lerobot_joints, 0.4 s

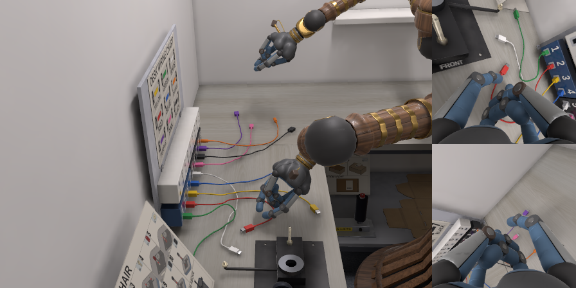R joints 88 109 -101 126 52 -32 -116, 702 -466 244, 78 5 -63, -63 -4 -78, 0, tips 0 27 137, 22 0 179, 0 -26 93, -23 1 179. L joints 39 95 -121 133 38 -98 -44, 619 242 52, 61 41 -68, 57 38 73, 0, tips 0 -27 137, 18 1 178, 0 26 94, -17 1 179. Torso joints 190. Base. Camera 508 1443 962, 17 -85 -49, -98 -17 -6
{"right_j1.pos": 88.4, "right_j2.pos": 109.5, "right_j3.pos": -101.0, "right_j4.pos": 126.3, "right_j5.pos": 51.6, "right_j6.pos": -32.5, "right_j7.pos": -116.1, "right_grip.pos": 0, "right_thumb_x.pos": 0.0, "right_thumb_y.pos": 26.9, "right_thumb_z.pos": 136.6, "right_index_x.pos": 22.1, "right_index_y.pos": 0.3, "right_index_z.pos": 178.9, "right_middle_x.pos": 0.0, "right_middle_y.pos": -26.1, "right_middle_z.pos": 93.4, "right_ring_x.pos": -22.7, "right_ring_y.pos": 0.5, "right_ring_z.pos": 178.9, "left_j1.pos": 39.3, "left_j2.pos": 95.3, "left_j3.pos": -120.8, "left_j4.pos": 133.4, "left_j5.pos": 37.5, "left_j6.pos": -97.7, "left_j7.pos": -43.6, "left_grip.pos": 0, "left_thumb_x.pos": 0.0, "left_thumb_y.pos": -26.8, "left_thumb_z.pos": 136.7, "left_index_x.pos": 17.9, "left_index_y.pos": 0.7, "left_index_z.pos": 178.3, "left_middle_x.pos": 0.0, "left_middle_y.pos": 25.9, "left_middle_z.pos": 93.6, "left_ring_x.pos": -17.4, "left_ring_y.pos": 0.5, "left_ring_z.pos": 179.3, "t1.pos": 189.5, "forward.pos": 0.0, "left.pos": 0.0, "turn_left.pos": 0.0}

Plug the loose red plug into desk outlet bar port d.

{"right_j1.pos": 88.4, "right_j2.pos": 109.4, "right_j3.pos": -101.0, "right_j4.pos": 126.3, "right_j5.pos": 51.6, "right_j6.pos": -32.5, "right_j7.pos": -116.0, "right_grip.pos": 0, "right_thumb_x.pos": 0.0, "right_thumb_y.pos": 34.6, "right_thumb_z.pos": 120.7, "right_index_x.pos": 21.7, "right_index_y.pos": -0.2, "right_index_z.pos": 178.2, "right_middle_x.pos": 0.0, "right_middle_y.pos": -25.0, "right_middle_z.pos": 110.1, "right_ring_x.pos": -23.3, "right_ring_y.pos": 1.3, "right_ring_z.pos": 179.2, "left_j1.pos": 39.9, "left_j2.pos": 94.3, "left_j3.pos": -122.0, "left_j4.pos": 131.0, "left_j5.pos": 36.3, "left_j6.pos": -96.2, "left_j7.pos": -43.7, "left_grip.pos": 0, "left_thumb_x.pos": 0.0, "left_thumb_y.pos": -33.9, "left_thumb_z.pos": 121.7, "left_index_x.pos": 17.7, "left_index_y.pos": 0.6, "left_index_z.pos": 178.3, "left_middle_x.pos": 0.0, "left_middle_y.pos": 24.5, "left_middle_z.pos": 108.6, "left_ring_x.pos": -17.3, "left_ring_y.pos": 0.5, "left_ring_z.pos": 179.3, "t1.pos": 189.5, "forward.pos": 0.1, "left.pos": 0.0, "turn_left.pos": 0.0}
